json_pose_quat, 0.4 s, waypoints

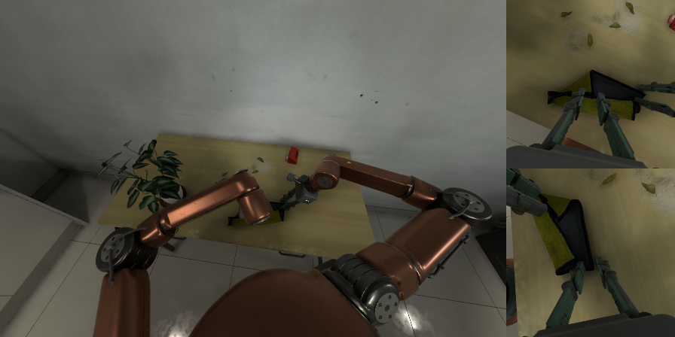R 409 -366 26, 28 29 -91, 73 -68 1, 29. L 457 -215 79, 33 -19 -93, -57 -82 -3, 29. Camera 225 -46 743, 48 -36 -80, -60 -80 0
{"right": {"position": [0.409, -0.366, 0.026], "rotation": [0.080, -0.897, -0.391, -0.190], "gripper": 0.029}, "left": {"position": [0.457, -0.215, 0.079], "rotation": [0.043, 0.936, -0.295, 0.188], "gripper": 0.029}}

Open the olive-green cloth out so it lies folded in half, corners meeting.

{"right": {"position": [0.411, -0.364, 0.021], "rotation": [0.080, -0.896, -0.391, -0.193]}, "left": {"position": [0.452, -0.217, 0.078], "rotation": [0.046, 0.952, -0.240, 0.186]}}
